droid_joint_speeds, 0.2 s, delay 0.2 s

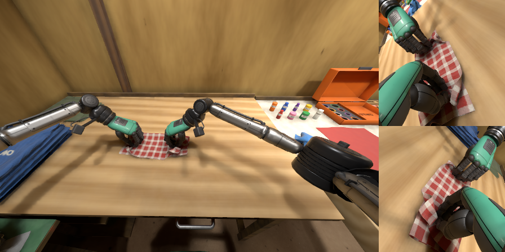R joints 76 22 -72 81 89 -63 -38, 519 59 837, 0 2 -100, 2 100 2, 0, tips 16 43 121, 21 56 123, 4 59 124, -12 57 122, -28 59 110. L joints 79 58 -76 81 116 -73 -76, 525 246 835, 0 -2 -100, 1 100 -2, 0, tips 16 -43 121, 21 -57 124, 4 -59 124, -13 -58 122, -28 -60 109. Torso joints 206. Base. Head 0 32. Camera 165 0 1262, 75 0 -66, 0 -100 0

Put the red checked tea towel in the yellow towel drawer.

[0.00, 0.00, 0.00, 0.00, 0.00, 0.00, 0.01, 1.00, -0.003, -0.006, 0.006, 0.000, 0.000, 0.000, 0.000, -0.002, 0.006, 0.000, -0.007, 0.000, 0.000, -0.007, 0.000, 0.00, -0.02, 0.00, 0.00, -0.01, 0.00, 0.02, 1.00, -0.001, 0.015, 0.013, 0.000, 0.000, 0.000, 0.000, 0.000, 0.000, 0.000, 0.005, 0.000, 0.000, 0.006, 0.000, 0.000, 0.000, 0.000, 0.00, 0.00, 0.00]
